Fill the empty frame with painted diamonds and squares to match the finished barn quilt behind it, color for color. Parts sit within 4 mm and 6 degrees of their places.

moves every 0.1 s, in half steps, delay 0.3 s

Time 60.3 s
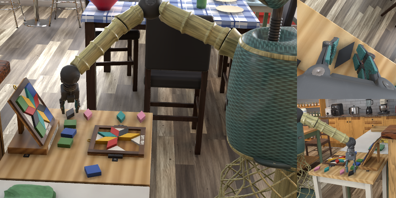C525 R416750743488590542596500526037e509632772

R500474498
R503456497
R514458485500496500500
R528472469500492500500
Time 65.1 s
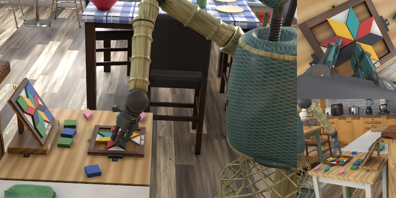C525 R481748671470590532572500569038e512609735

R500498500
R500486500
R501472502
R500468516500502500503
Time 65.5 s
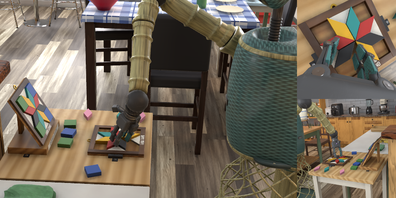C525 R481748671470590532572500569050e512609735

R500472537500506500500
R498478563498510500500e516486563
R495480581499512498500
R494482597499512498500
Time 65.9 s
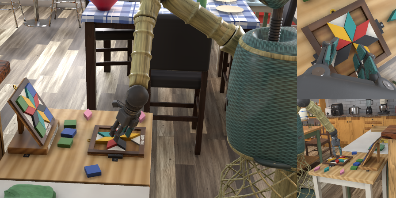C525 R481743674470590532573500568053e514606738

R494486603499512498500
R496492606499512498500
R495496608499512498500
R494500605498512500500
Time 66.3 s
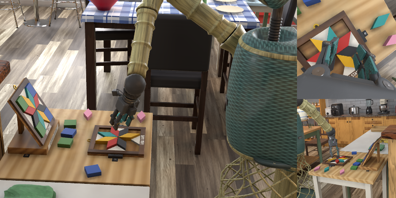C525 R480738693474591533579500562053e519603754

R496504606498512500500
R495508601499514498500
R495512591499514498500
R497518575500510498500
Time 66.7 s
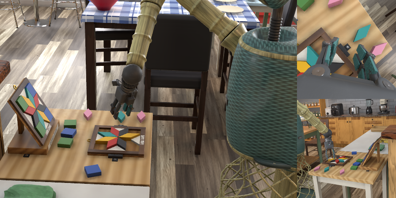C525 R478738719479592533585501553053e528602779

R497518557500508500500
R499512531500506500500
hold
R500500500
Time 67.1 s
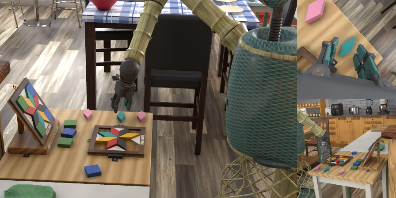C525 R478742736483593533589500546053e533605791

hold
R500502500
R497516505
R493534511
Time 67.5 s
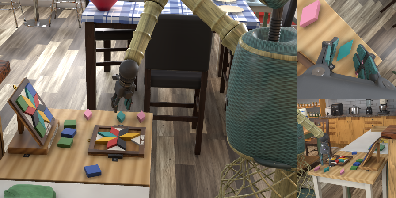C525 R477742737483593534589500545053e533605791

R493536511
R496526507
R500512502500498502500
hold
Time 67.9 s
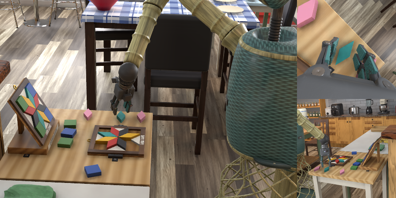C525 R476748739483593534589500545053e531608791

hold
R500500500500500500474
hold
hold
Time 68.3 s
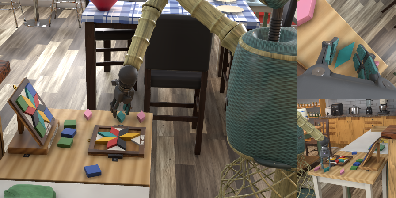C525 R476750740482593533589501546053e530609792

hold
R500498498
R500480498
R500456498
